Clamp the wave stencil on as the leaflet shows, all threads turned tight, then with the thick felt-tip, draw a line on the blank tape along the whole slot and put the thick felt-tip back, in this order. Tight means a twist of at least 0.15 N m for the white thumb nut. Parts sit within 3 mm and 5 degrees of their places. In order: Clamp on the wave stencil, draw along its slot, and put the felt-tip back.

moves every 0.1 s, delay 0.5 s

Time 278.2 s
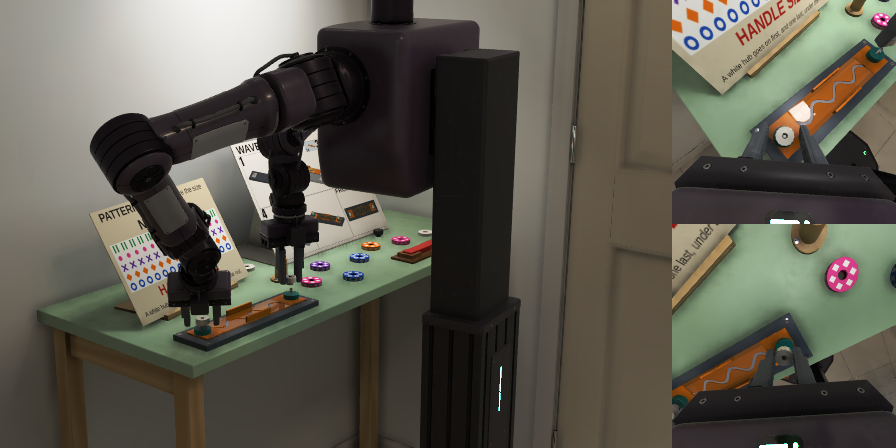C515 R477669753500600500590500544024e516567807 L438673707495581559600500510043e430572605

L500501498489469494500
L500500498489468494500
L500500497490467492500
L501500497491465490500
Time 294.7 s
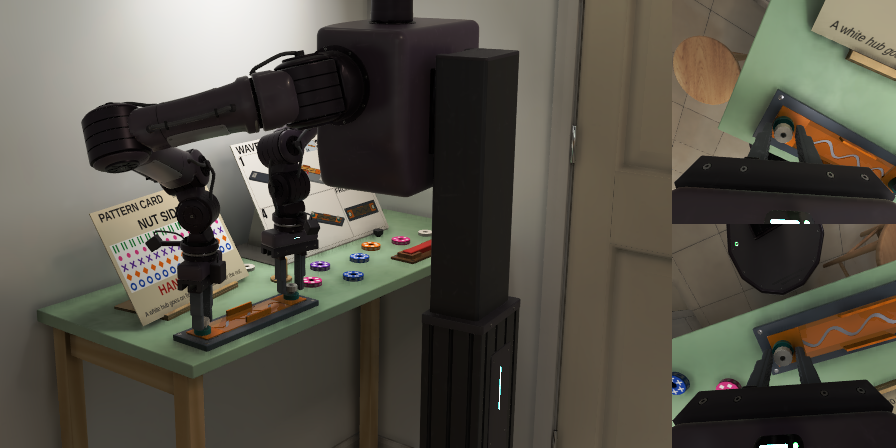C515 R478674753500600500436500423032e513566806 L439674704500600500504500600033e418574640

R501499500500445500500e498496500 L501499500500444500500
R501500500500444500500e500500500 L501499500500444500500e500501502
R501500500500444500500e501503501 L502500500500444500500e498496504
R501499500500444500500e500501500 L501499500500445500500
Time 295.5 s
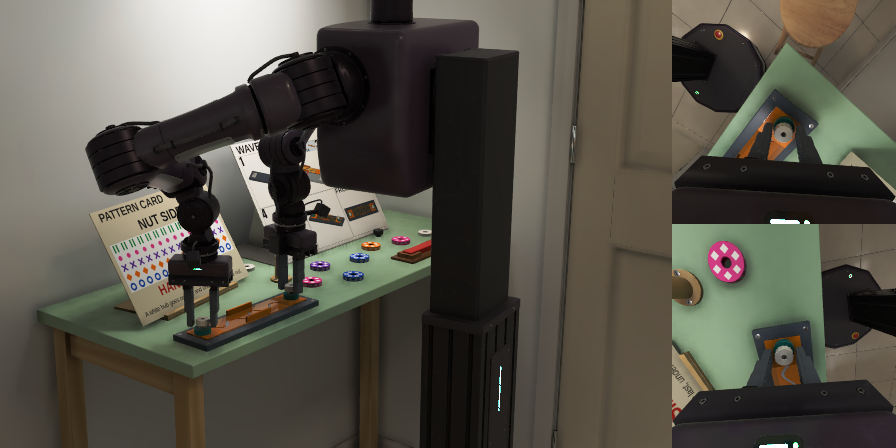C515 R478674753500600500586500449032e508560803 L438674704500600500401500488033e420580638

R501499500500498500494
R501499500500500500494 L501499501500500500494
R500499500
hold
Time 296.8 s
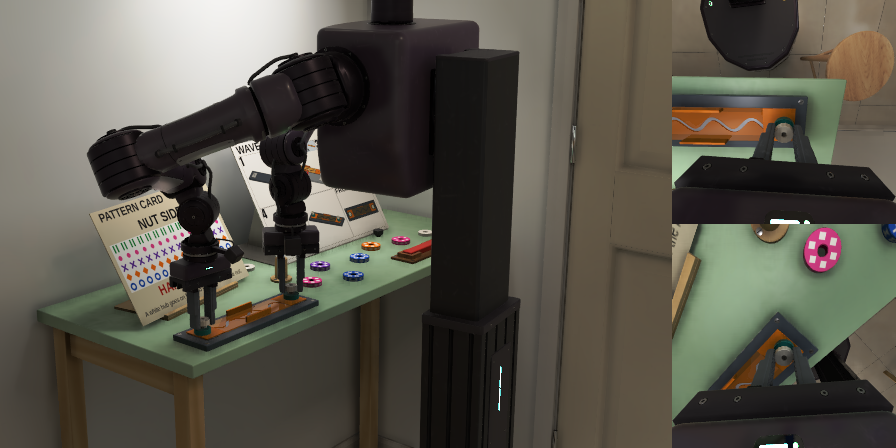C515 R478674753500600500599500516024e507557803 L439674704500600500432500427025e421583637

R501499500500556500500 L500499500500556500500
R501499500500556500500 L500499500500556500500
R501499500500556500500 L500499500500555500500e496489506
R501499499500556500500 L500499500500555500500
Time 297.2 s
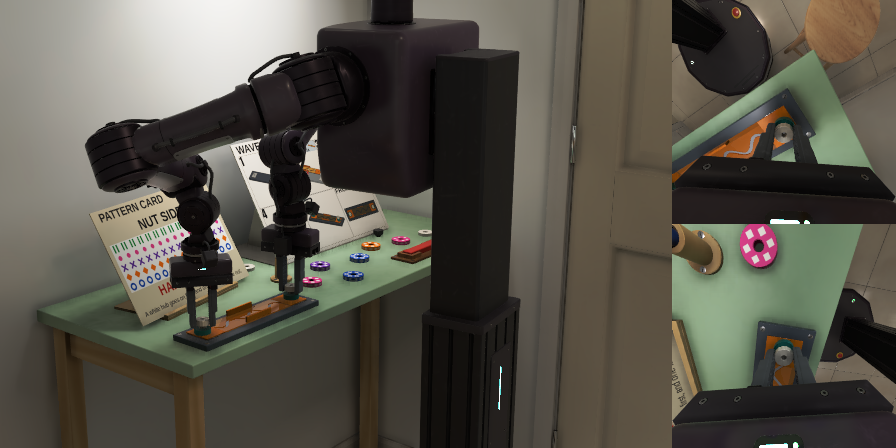C515 R478674753500600500580500440024e511564805 L439674704500600500400500498025e419579638

R501499499500556500500e506511501 L500499500500556500500
R501499499500555500500 L500499500500556500500
R501499499500555500500 L500499500500556500500e497488508
R501499499500556500500 L500499500500556500500
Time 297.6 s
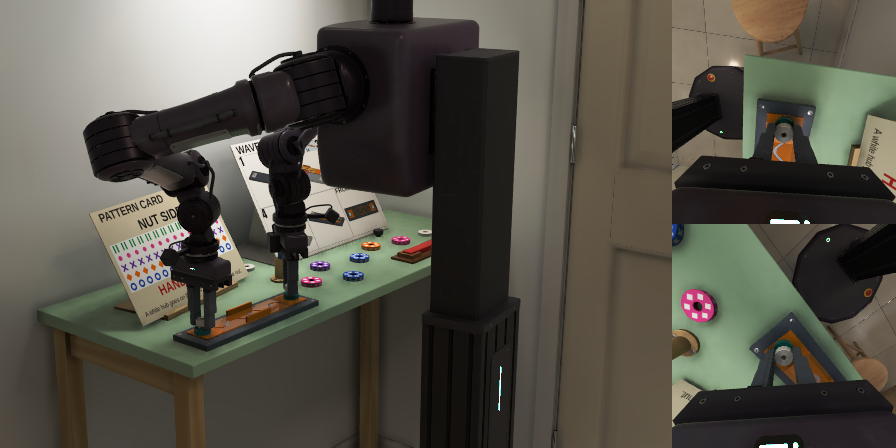C515 R478674753500600500506500400024e515570806 L439674704500600500434500575025e418575641

R501499499500556500500e505509500 L500499500500556500500
R501499499500556500500 L500499500500556500500
R500499498500556500500 L500499500500555500500
R500499498500556500500e504508499 L500499500500555500500e498486510
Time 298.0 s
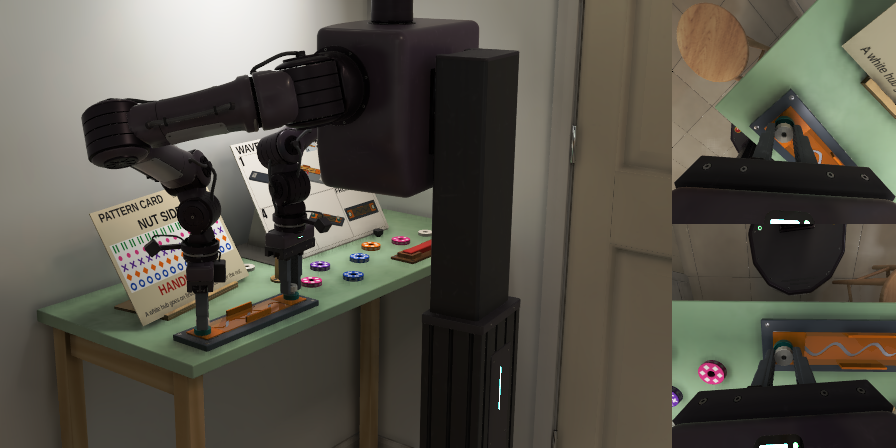C515 R478674753500600500436500423024e517574807 L439674704500600500503500600025e417572642

R500499498500555500500e499499500 L500499500500556500500
R500499498500555500500 L500499500500556500500
R500499499500556500500e499500500 L500499500500556500500
R500499499500557501500e498497500 L500499500500556500500e500497504
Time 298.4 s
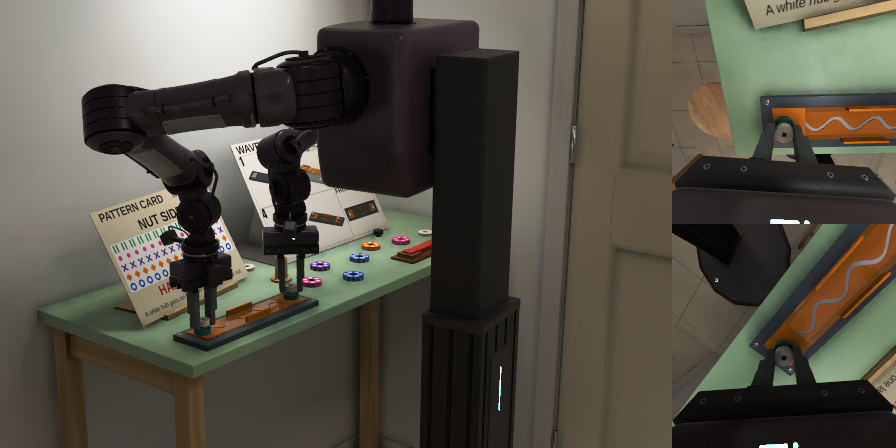C515 R478674753500600500400500510024e521580807 L439674704500600500584500554025e416566646

R499499499500553501510 L500499500500552500510e500501500
R499499499500537500508 L500499500500537500508
R499499499500519500500 L500499500500519500500
R499499499500507501500 L500499500500507500500
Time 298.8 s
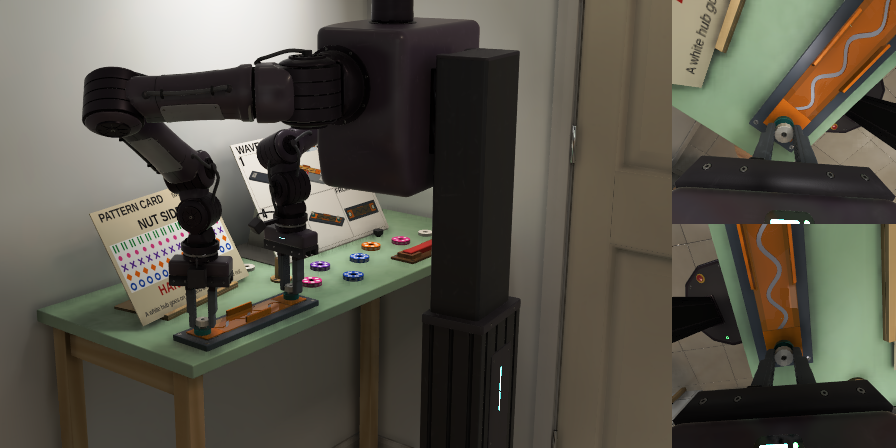C515 R478674753500600500434500575024e522581806 L439674704500600500598500481025e415561649

hold
R502500500500500500500
L502499499500500500500
hold
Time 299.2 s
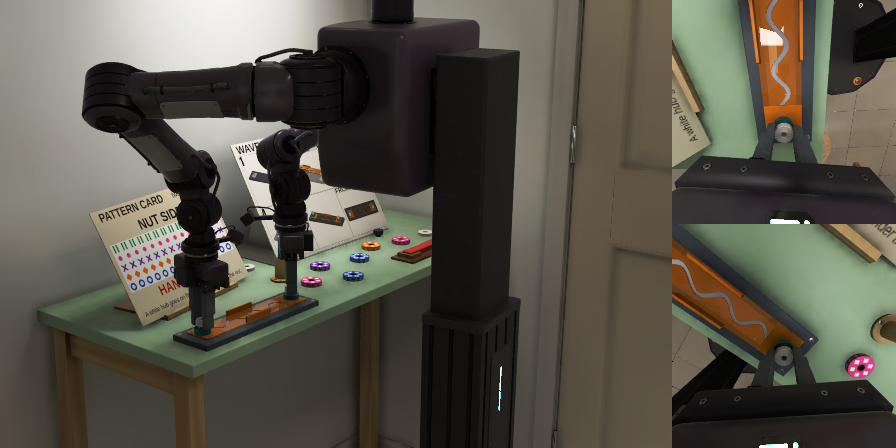C515 R478674753500600500496500600032e522581806 L439674704500600500564500424028e415559650

hold
hold
R500499499500476500500 L500500499500476500500
R500499499500452500500e493490501 L501500499500452500500
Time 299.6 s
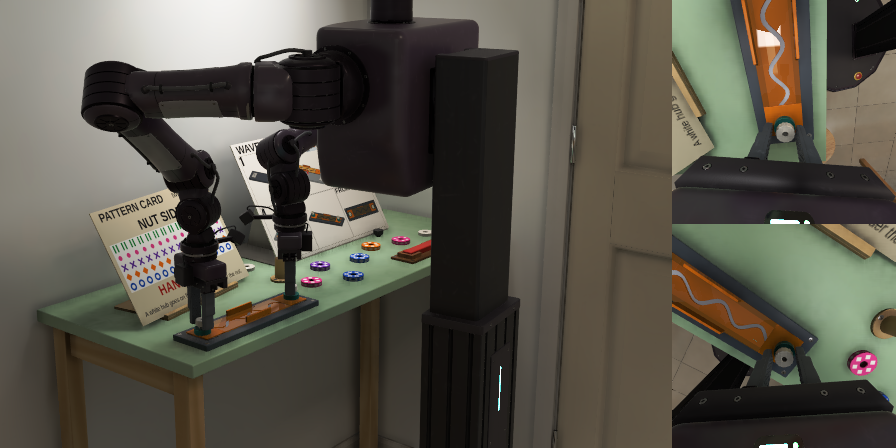C515 R478674753500600500498500600032e522582806 L439674704500600500563500422033e415559651

R501499500500445500500 L501499500500445500500
R501500500500444500500 L501499500500444500500
R501500499500444500500e492489500 L501500499500444500500
R500499499500445501500 L501500499500445501500
R501499500500444501500 L501499500500444501500
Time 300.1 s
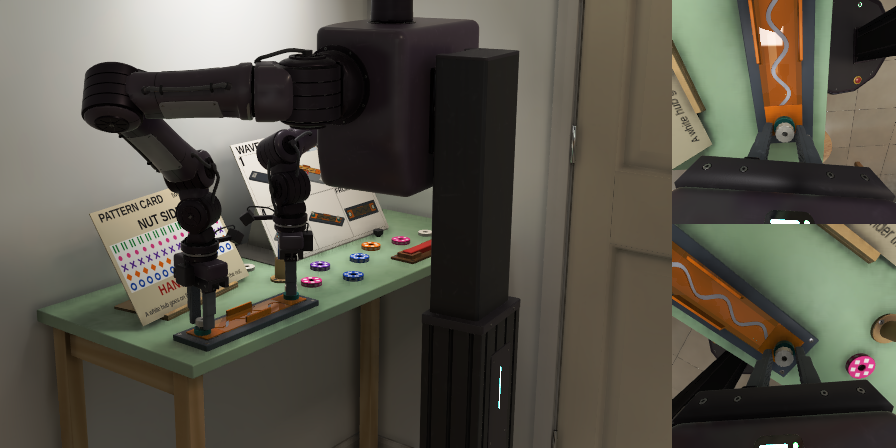C515 R478674753500600500472500596032e521580806 L439674704500600500581500441033e415561649

R501499500500444500500e492488499 L501499500500444500500
R501499500500444500500 L500500500500445500500
R501499499500444500500 L501500500500444500500e502509497
R501500499500445500500 L501499499500444501500
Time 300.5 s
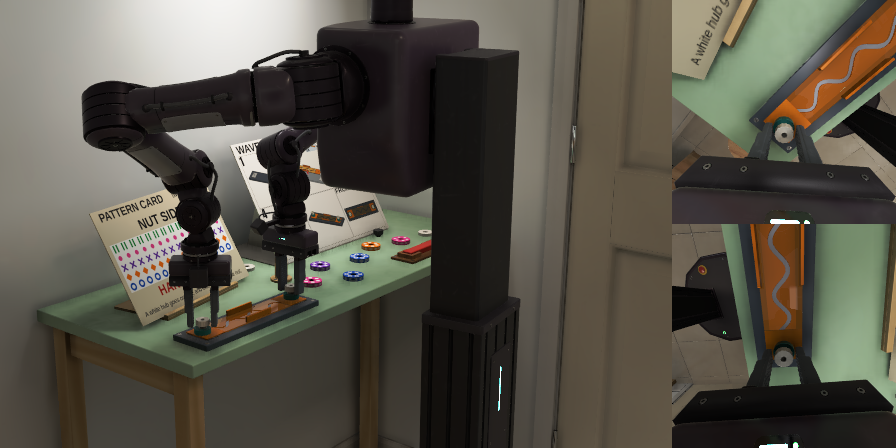C515 R478674753500600500409500541032e518575807 L439674704500600500597500523033e416568645

R501500500500444501500e490485496 L501499500500444501500
R501499500500444501500 L502500499500444500500
R501499500500444500500 L501500500500444500500
R501499499500444500500 L501499500500444500500e502508497
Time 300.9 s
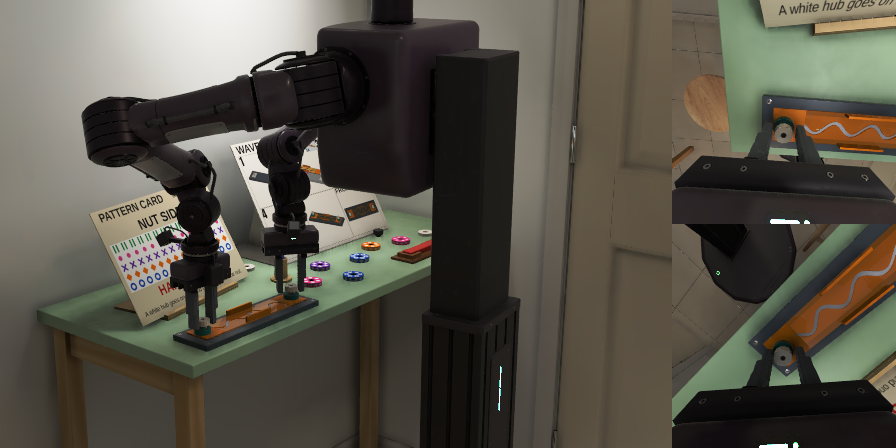C515 R478674753500600500410500457032e515570806 L439674704501600500546500589033e417573642

R500499500500445500500 L501499500500445501500
R501499500500445500500e494491497 L501499499500445501500
R501499499500444500500e496495498 L501500500500444500500
R501500500500444501500e500500500 L501500500500444500500e501503499
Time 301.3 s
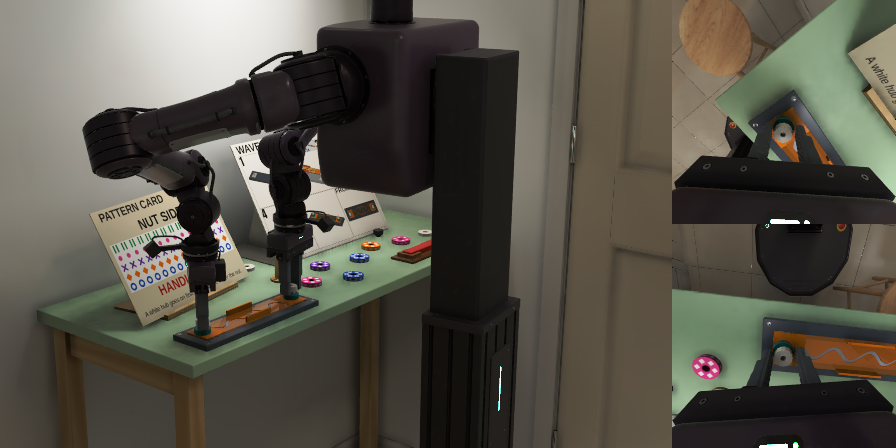C515 R478674753500600500474500403032e511563805 L439674704500600500461501592033e419577639

R501500500500444500500e500499500 L501499500500444500500e499498501
R502500500500444500500e501501501 L501499500500444500500
R501499500500447500494 L501500499500447500494
R501499500500464500500 L501500499500464501500
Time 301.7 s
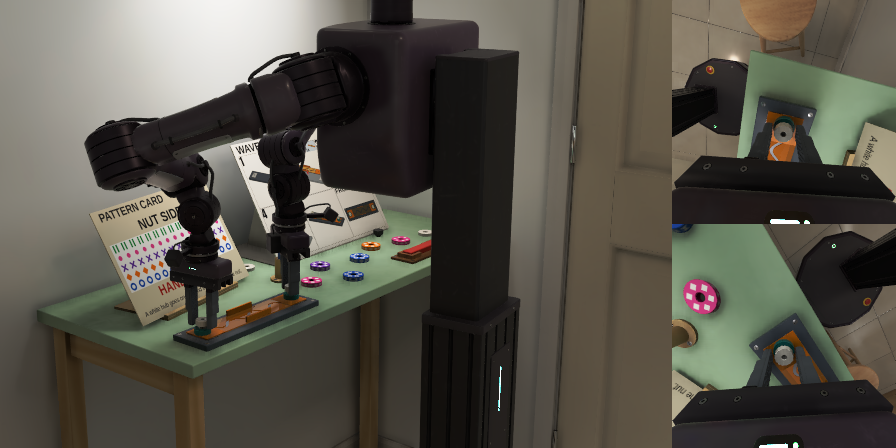C515 R478674753500600500556500417032e508559803 L439674704500600500405500531033e420581638

R500499499500481500500 L501499499500481500500
R501500499500492500500
R501500500500498500494 L501500500500498500500
R500499500500500500494 L501500500500500501494
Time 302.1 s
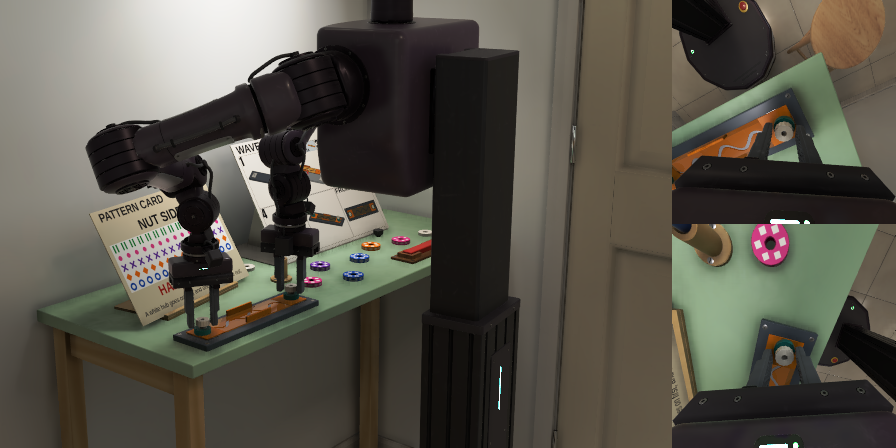C515 R478674753500600500599500489032e508559803 L439674704500600500415500448033e421582637

R500499500
hold
R500499500500501501494 L501499500500500500500
L501499500500500500494
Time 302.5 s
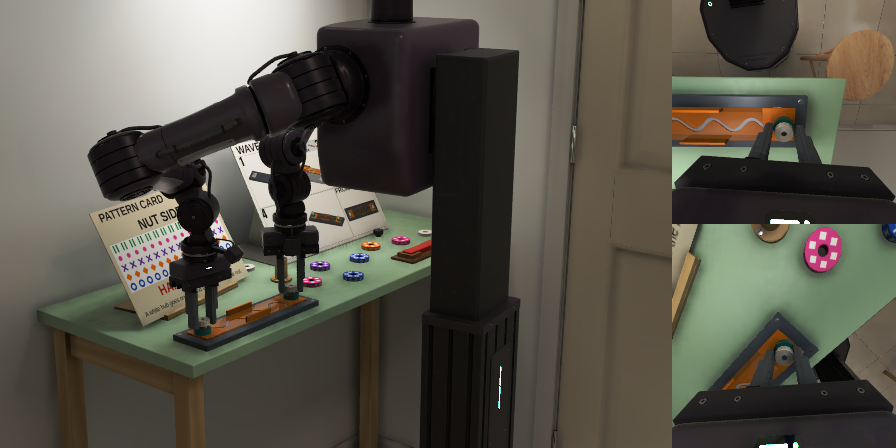C515 R478674753500600500599500516025e507557802 L439674704500600500432500427027e421583637

hold
hold
R500499500500524500500 L501499500500524500500
R500499500500548500500 L501499500500548500500e495491505
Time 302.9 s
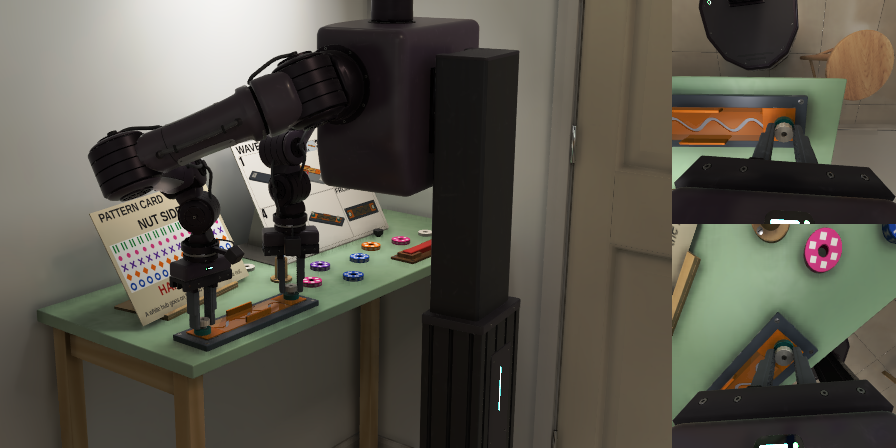C515 R478674753500600500599500516025e507557802 L438674704500600500432500427025e421583637

R500499500500555500500 L501499500500555500500
R500499500500556500500 L501499500500556500500
R500499500500556500500 L501499500500556500500
R501499500500556500500 L501499500500555500500e496488507
R501499500500556500500 L500499500499555500500
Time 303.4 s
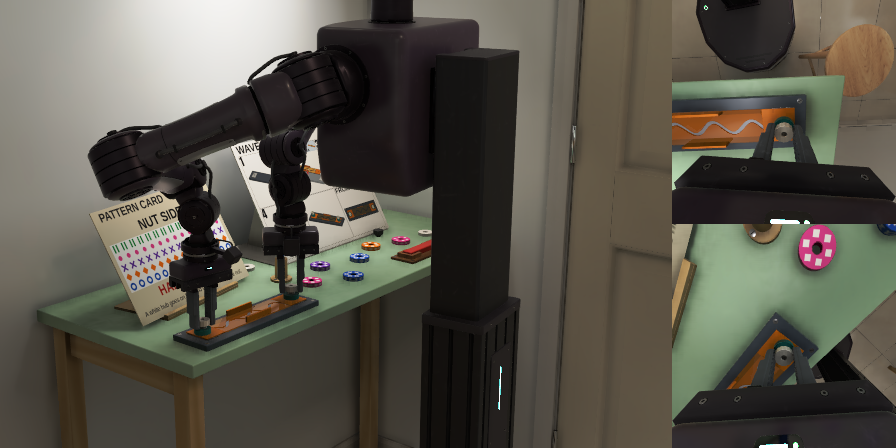C515 R478674753500600500600500490025e509561804 L439674704500600500415500447025e420581638

R501499500500556500500 L500499500499556500500
R501499499500556500500 L500499500500556500500
R501499499500555500500e505510500 L500499500500556500500
R501499499500555500500 L500499500500556500500
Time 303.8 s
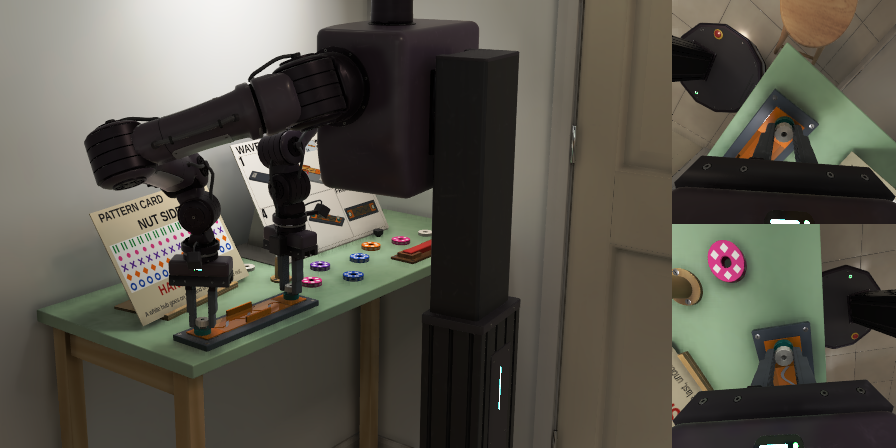C515 R478674753500600500557500418025e513567806 L439674704500600500405500530025e418577639

R501499499500556500500 L500499500500556500500e497488508
R501499499500556500500 L499499500500556500500
R501499499500556500500 L499499500500555500500
R501499499500556500500 L499499500500556500500
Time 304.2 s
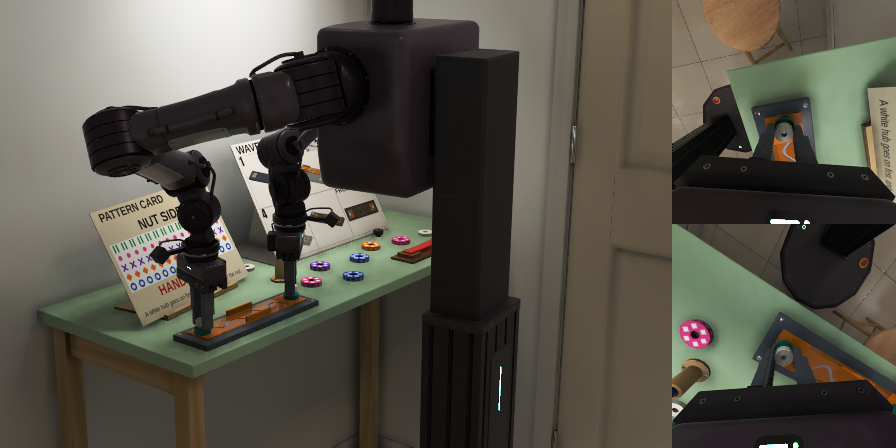C515 R478674753500600500474500403025e517573807 L439674704500600500461500592025e417573641

R500499498500555500500e503508499 L499499501500556500500e498487510
R500499498500556500500e499502499 L499499501500556501500
R500499498500556500500e498499500 L499499501501556501500
R500499498499556500500 L500499501501555500500
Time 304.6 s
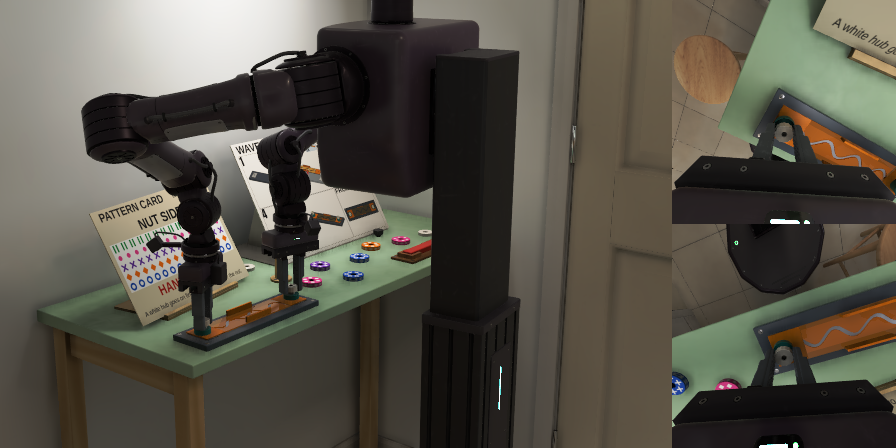C515 R478674753500600500410500457025e521578807 L439674704501600500545500589025e416568644

R500499499499556500500e500499500 L500499499500556500500
R500499500500556500500e498497500 L500499499500557500500e500495505
R501499500500554500500 L499499499500554500500
R500499499500538500500e500500500 L499499498500537501500e500500501
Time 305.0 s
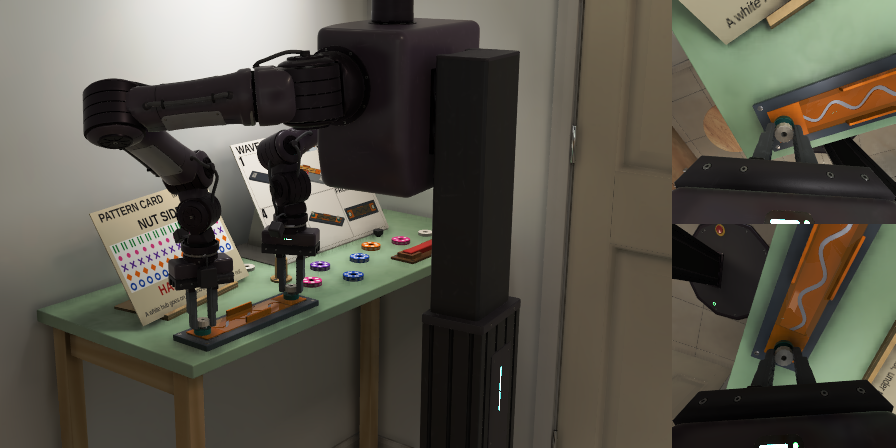C515 R478674753500600500409500541025e521580806 L439674704500600499597500524025e415563648

R500500499500520499500e493492500 L499499499500519501500e499508496
R501500499500508500500 L500499500500508500500
hold
hold
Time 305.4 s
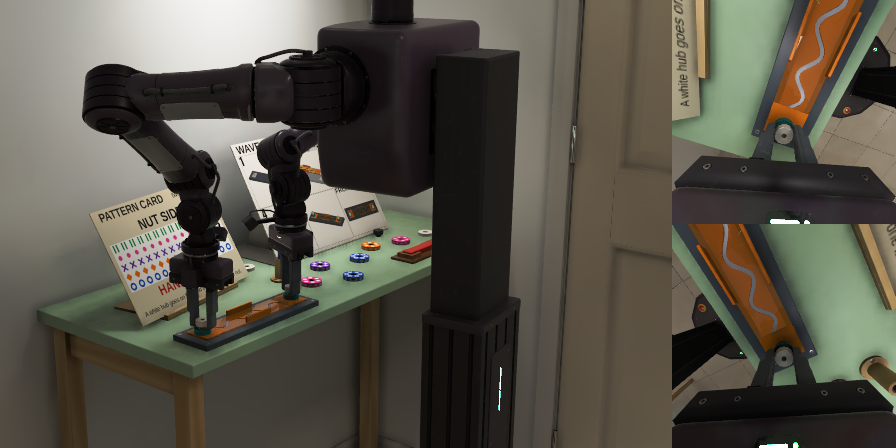C515 R478674753500600500470500595025e522581806 L439674705500600500582500443026e415559650

R501500499500508500500
R501500499500515500500
R501500499500515500500
R502500499500513500500
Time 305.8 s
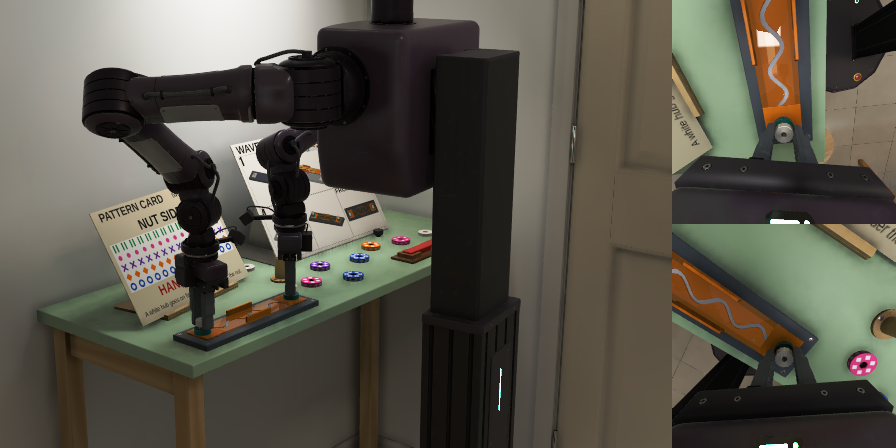C515 R478674753500600500497500600025e521579807 L439674704500600500564500423025e415561649

hold
hold
R502500499499501499500
hold
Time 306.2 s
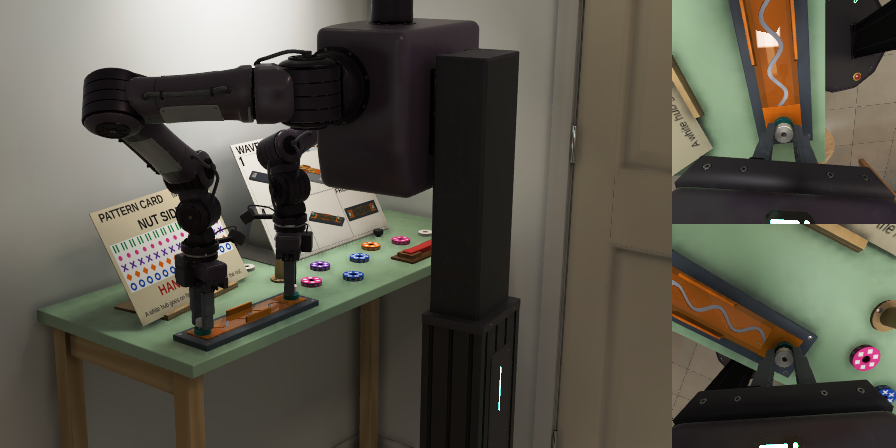C515 R477674753500600500511500599025e521580806 L439674704500600500563500423025e415561649

hold
R502500499500501500511 L500499500500500501511
hold
hold
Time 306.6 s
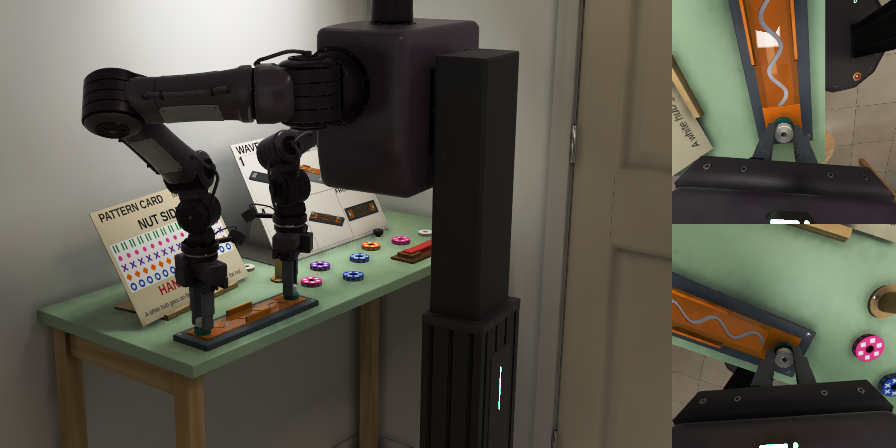C515 R477674753499600500519500598025e522581806 L439674704500600500563500423025e415561649

hold
hold
R501499500500500500500 L501500499500500500500
hold
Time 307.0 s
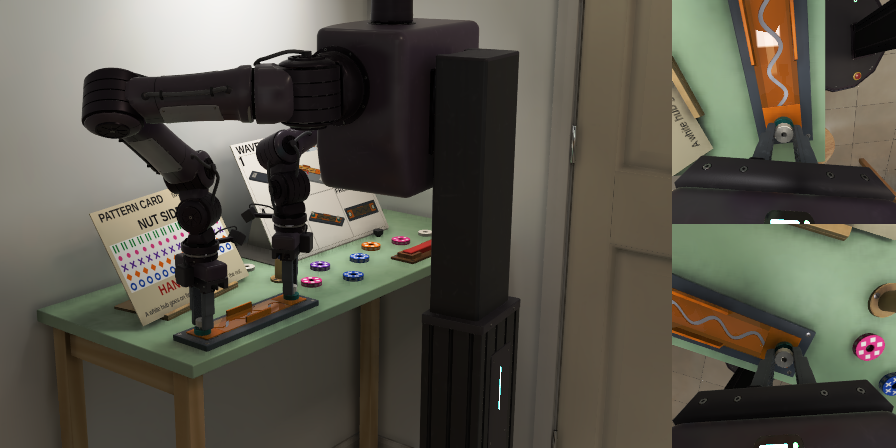C515 R477674753500600500520500598025e522581806 L439674704500600500563500422025e415561649

hold
hold
R501488500500499500500e498492502 L500487499
R500477501500497500497e495481504 L498473498500500500540
R499473508500485500500e495468507 L486465493500499500540
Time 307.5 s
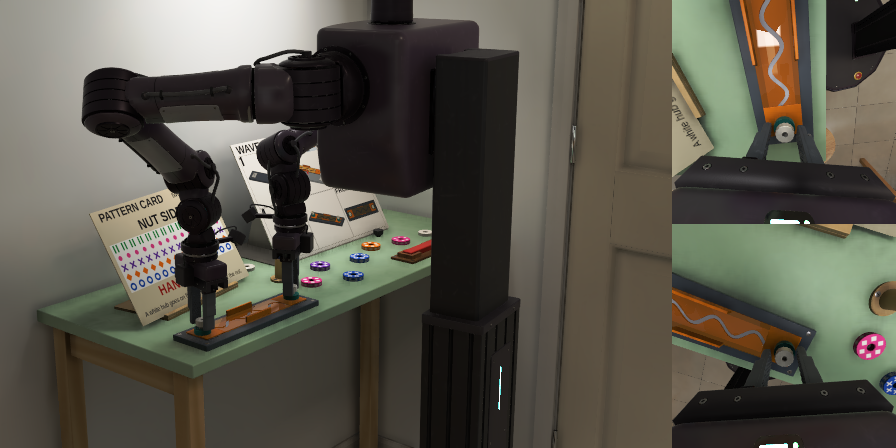C515 R478674753500600500520500598036e522581806 L439674704500600500563500422036e415561649

R498473518500472500500e499459509 L472463485500498500540
R495471528500464500500e507457510 L462462481500497500540
R494470537500459500500 L458463479500497500540
R493471541500457500500 L459465479500498500535
R494472543500457500500 L462467480499498500500
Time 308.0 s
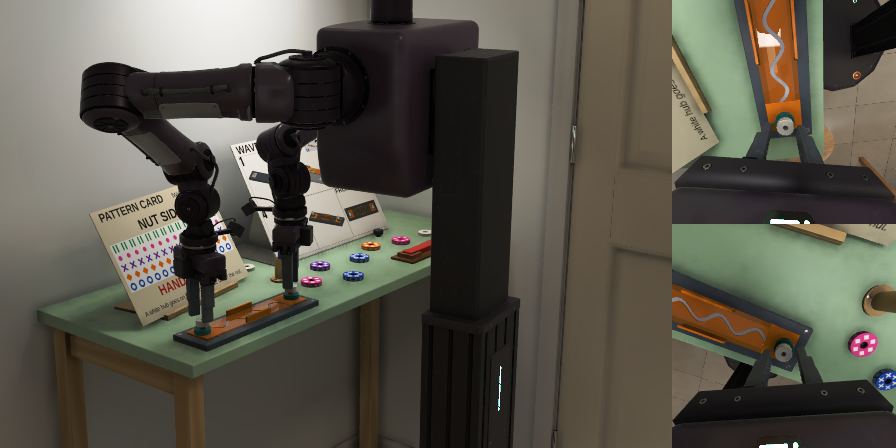C515 R477668754500600500515500599036e521573808 L437667704500600500563500422036e415555644

R493472543501457500500 L470475485
R493474542501457500500e513474502 L480484490500499500500
R494479537500460500500e508471499 L491492495
R495484531500464500500
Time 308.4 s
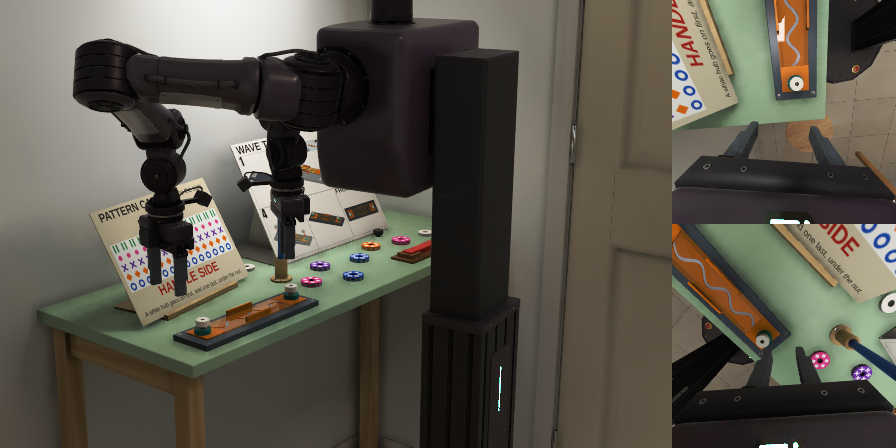C515 R475655768500600500458500591033e528557813 L420650695500600501566501425085e418546628

R497494520501474500500
R500504509501485500500 L501499500
R501505503500493500500
R501502500
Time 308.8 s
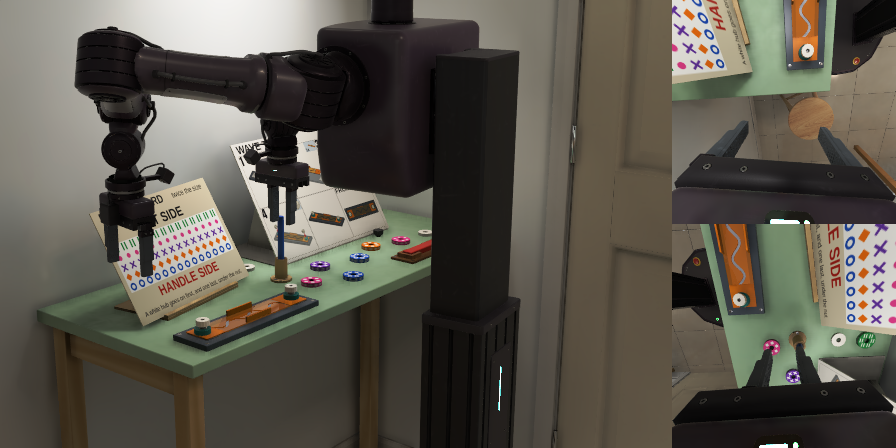C515 R472643787500600500412500547033e535546814 L408641690500600500568500426100e421543622

hold
hold
hold
R502513499
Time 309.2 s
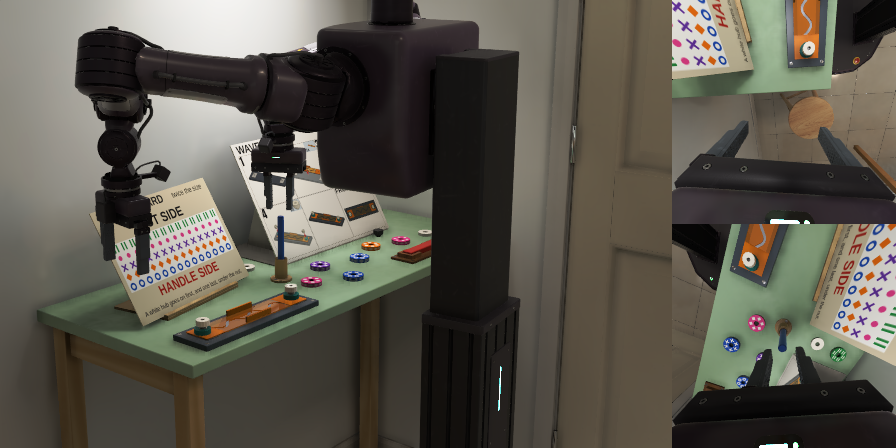C515 R470642794500600500401500514033e536545814 L408640690500600500568500426100e421543622

R502527498
R502536498
R501538499
R501532500e489514498
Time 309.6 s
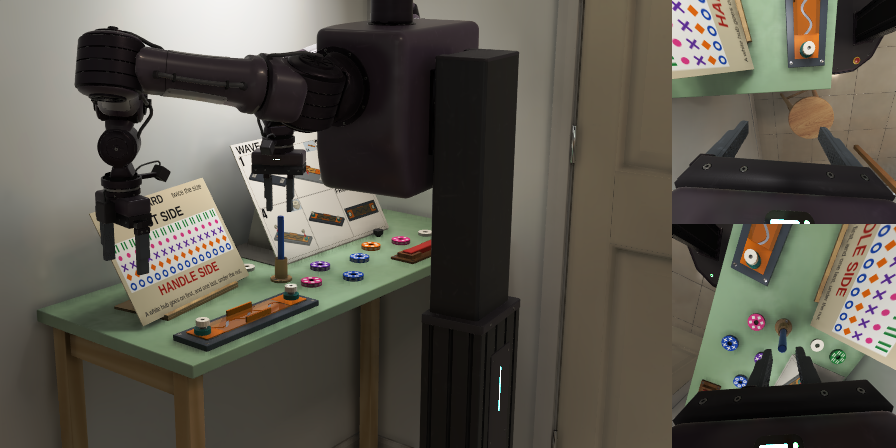C515 R470642794500600500401500514033e536545814 L408640689500600500568500426100e421543622

R501523499500500501467e491508498
R501512499
R501504500
hold
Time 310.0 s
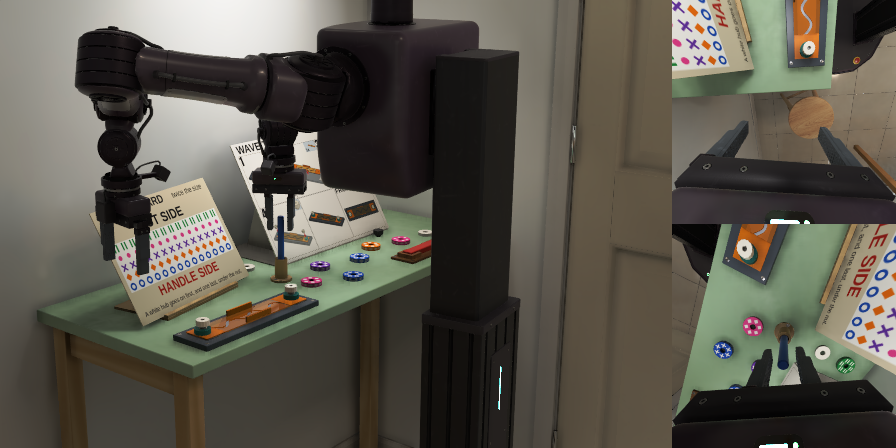C515 R471657794501600500401501514033e532552814 L408641690500600500568500426100e421543622

hold
R501500499
hold
hold
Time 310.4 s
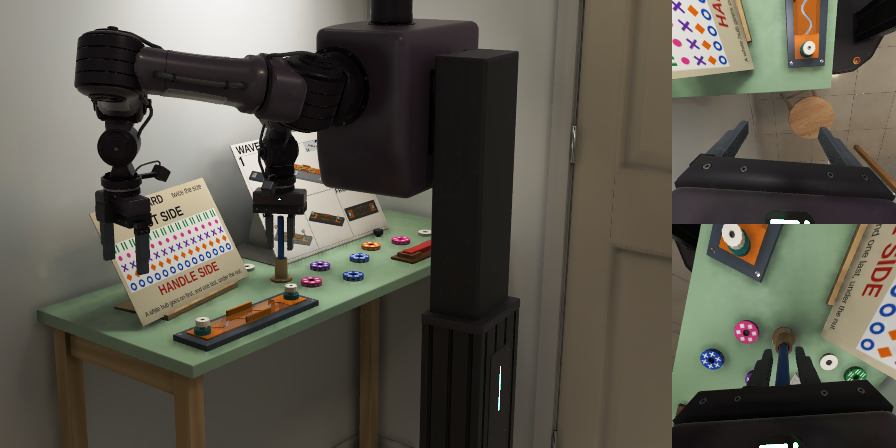C515 R471664794500600500401500514017e530554814 L408640690500600500568500426100e421543622

hold
R501487499 L498499489500496500500
R501473499 L495499476500492500500
R501467497500498500500 L493499462500487500500
R499468492500494500500 L491500453500484500500
R493477474500487500500 L490500452500483500500
R486487455501481500500e467493489 L490499456500484500500
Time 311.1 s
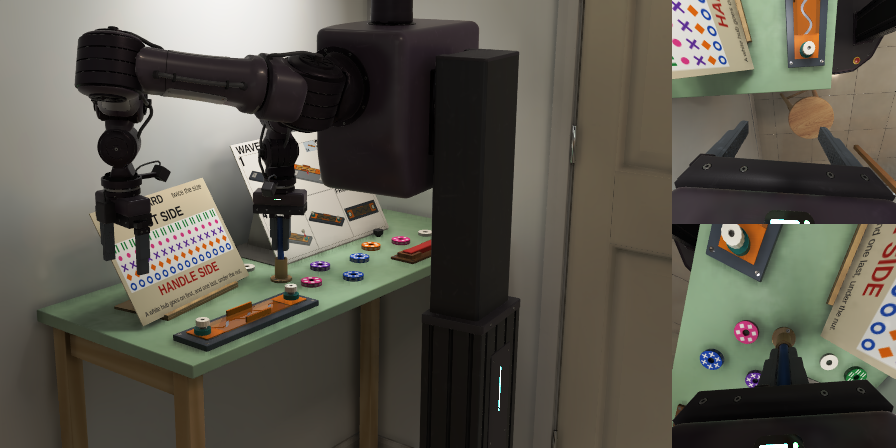C515 R471664794500600500401500514013e531554814 L407641689500600500568500427100e421544620

R482495445501480499500e456494484 L492500466500488500500
R481498441500480500500e455497480 L495501478499492500500
R482499440499481500500e455501476 L499500490499496500500
R483499441499482500500e454500470 L501498498
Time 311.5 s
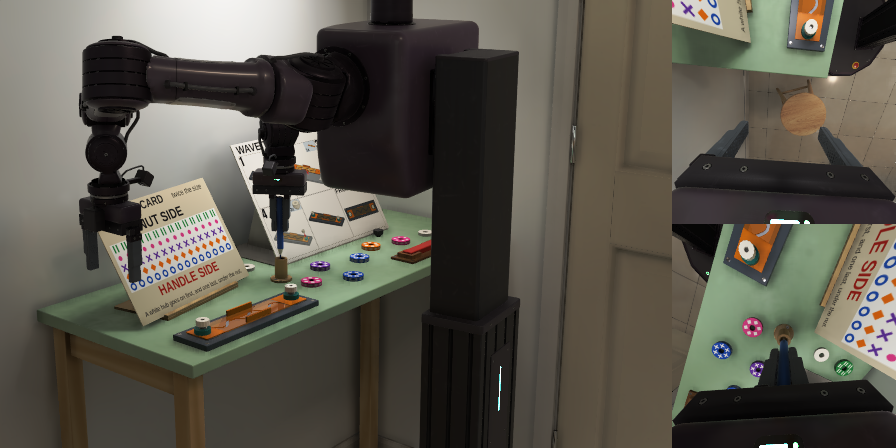C515 R470650791499600500400499507013e532548814 L403640672500600500582500443100e429548604

R483500441500482501500
R483500441500481501500
R482499440500481500500
R482500440500481500500
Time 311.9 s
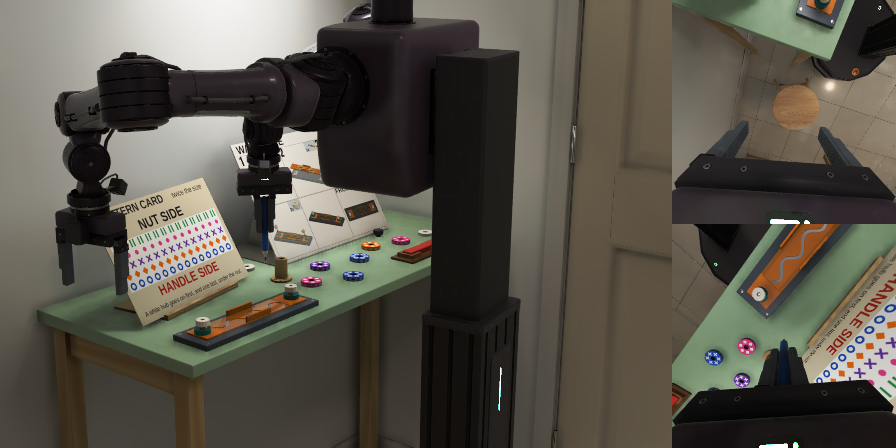C515 R461648766500600500403500476013e512547805 L400641658501600500590499457100e434551597

R482502442499481501500
R484506447499481501500e475504454
R490513463499484500500
R495519480500489501500
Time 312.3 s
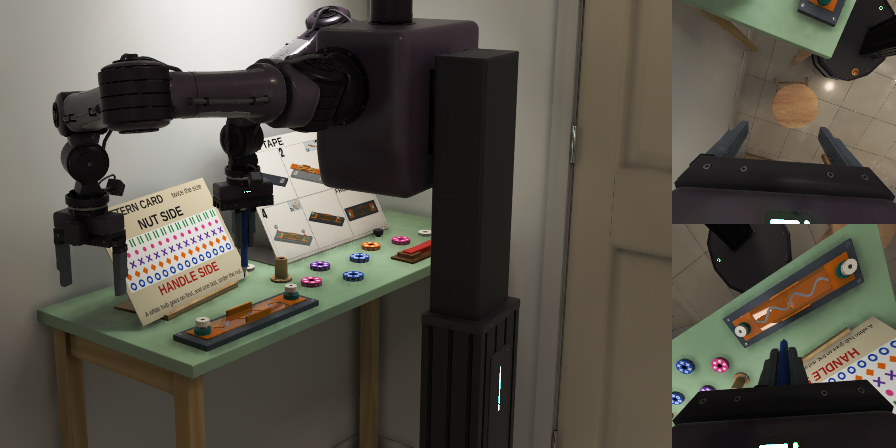C515 R453648739500600500414500449013e492548788 L400641659500600500591500458100e434551597

R499521493
R501520500
R502512501
R501503501500500500500
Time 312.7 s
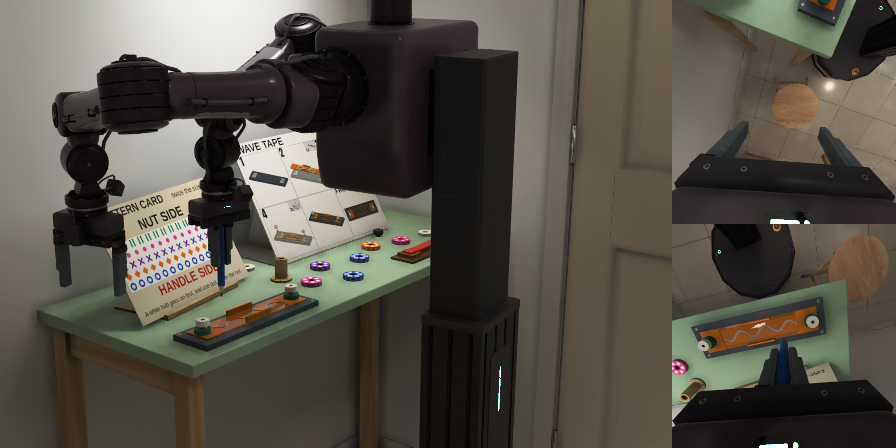C515 R445650714500600500432500426013e481550769 L400641658500600500591500457100e434551597

hold
hold
R502499500
hold
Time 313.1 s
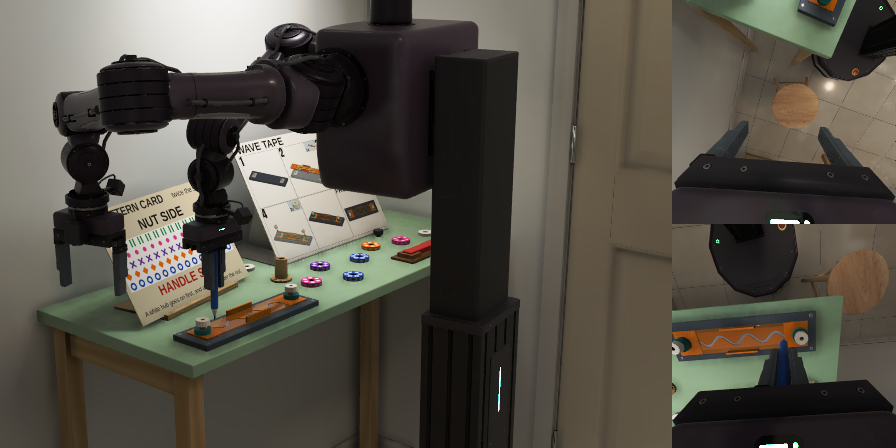C515 R444660711500600500437500422013e480555766 L400641659500600500591500457100e434551597

hold
hold
R502499501 L502499501
L502498501
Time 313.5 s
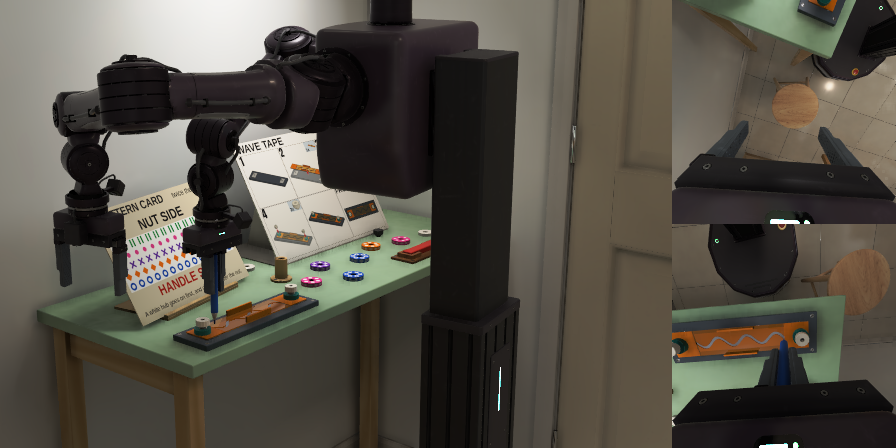C515 R444660711500600500437500422013e480555766 L400641658500600500591500458100e434551597

hold
hold
hold
hold
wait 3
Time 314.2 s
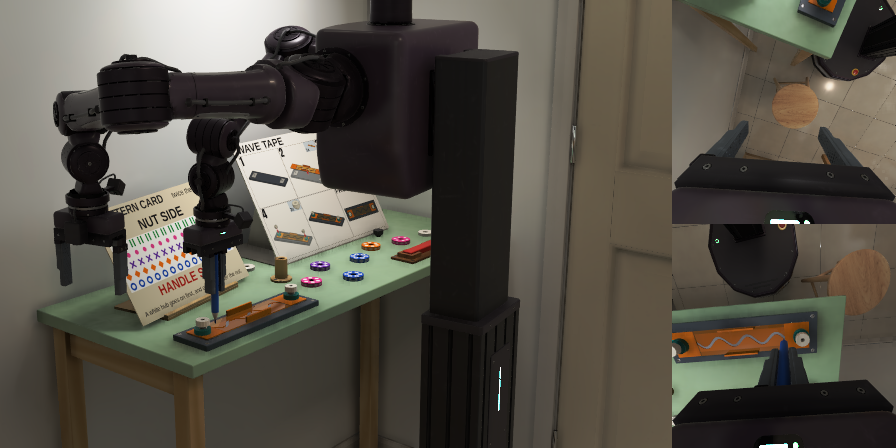C515 R444660711500600500437500422013e480555766 L400640659500600500591500457100e434551597

hold
R502503500
R503506500
R502507500
R501506500
R502503500
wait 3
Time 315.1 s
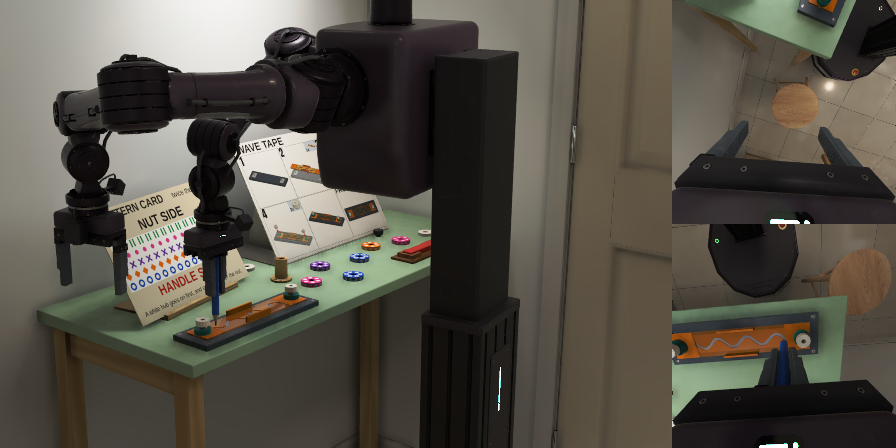C515 R444662711500600500437500422013e479556765 L400640659500600500591500457100e434551597

R507501501
R513501501
R513501503
R511501505
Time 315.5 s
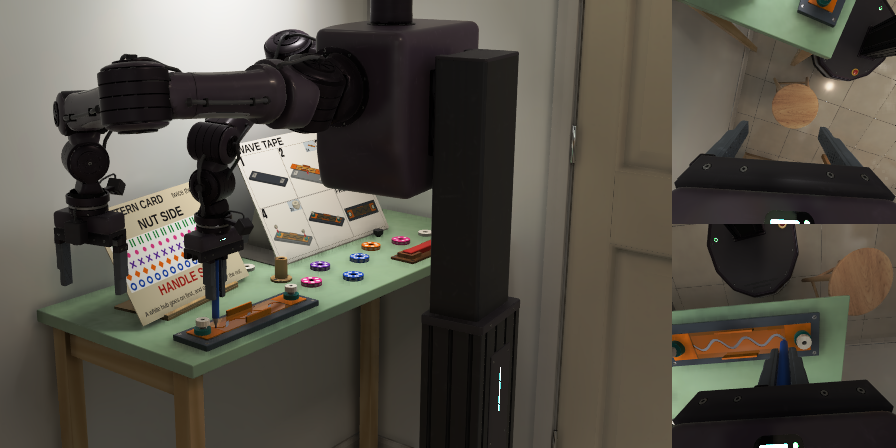C515 R444663711500600500437500422013e479557765 L400640659500600500591500457100e434551597

R508501506
R505501508
R503501511
R501501514
